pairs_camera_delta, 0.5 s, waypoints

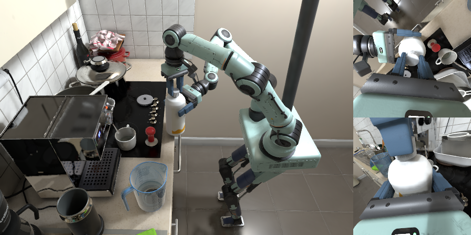R -13 -43 994, -75 56 -35, -64 -51 57, 86. L -7 -111 944, 0 74 67, -82 38 -43, 33. Camera 788, 0 -75 -67

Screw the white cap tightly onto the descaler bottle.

R: position x=+1 y=-1 z=+0 rotation rx=+0.0 ry=-0.1 rz=+0.0 grip=-7 | L: position x=+1 y=+0 z=+0 rotation rx=-0.1 ry=+36.6 rz=+33.7 grip=-10
